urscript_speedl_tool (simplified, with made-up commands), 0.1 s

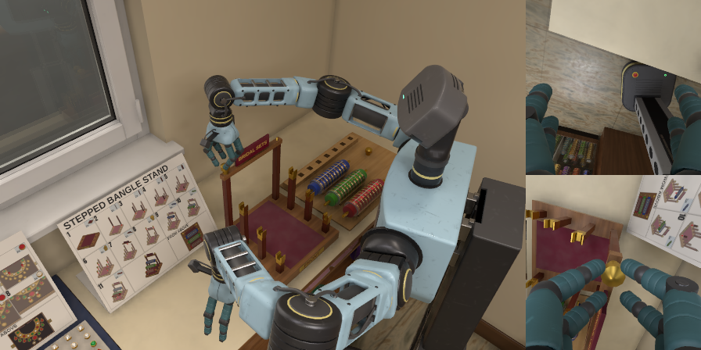R -109 833 998, 0 100 0, -88 0 48, 14, tips 19 -15 131, 19 15 131, -19 14 131, -19 -15 131. L -75 919 579, 0 100 0, 43 0 90, 112, tips 19 66 131, 19 -66 131, -19 -66 131, -19 66 131. Base. Camera 1174, 0 66 75, 100 0 0

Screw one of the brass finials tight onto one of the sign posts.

right: speedl(in_tool([0.001, 0.000, 0.051, 0.00, 0.00, 0.00]), a=5)
right: rq_move(223)
right: set_thumb([0.000, 0.000, 0.000])
right: set_index([0.000, 0.000, 0.000])
right: set_middle([0.000, 0.000, 0.000])
right: set_ring([0.000, 0.000, 0.000])
left: speedl(in_tool([0.000, 0.000, 0.000, 0.00, 0.00, 0.00]), a=5)
left: rq_move(0)
left: set_thumb([0.000, 0.000, 0.000])
left: set_index([0.000, 0.000, 0.000])
left: set_middle([0.000, 0.000, 0.000])
left: set_ring([0.000, 0.000, 0.000])
set_base([0.000, 0.000, 0.00])
